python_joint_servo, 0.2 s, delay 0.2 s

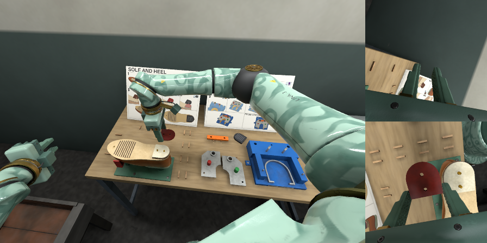R joints 87 21 -93 81 -131 110 144, 497 -109 979, -7 -11 -99, -88 47 1, 55. L joints 18 37 -23 119 24 -65 144, 556 251 1024, 91 -8 -41, 40 -5 91, 22. Torso joints 386. Base. Head -24 46. Camera 124 -33 1425, 64 -29 -72, -41 -91 0
right.servo_j([1.519, 0.358, -1.628, 1.421, -2.292, 1.923, 2.510])
right.gripper.move(0.055)
left.servo_j([0.318, 0.651, -0.405, 2.082, 0.410, -1.126, 2.519])
left.gripper.move(0.022)
torso.move(0.386)
base.move(0.000, 0.000, 0.000)
head.move(-0.421, 0.799)

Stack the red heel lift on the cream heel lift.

right.servo_j([1.513, 0.323, -1.616, 1.380, -2.297, 1.925, 2.556])
right.gripper.move(0.045)
left.servo_j([0.317, 0.652, -0.404, 2.082, 0.411, -1.123, 2.518])
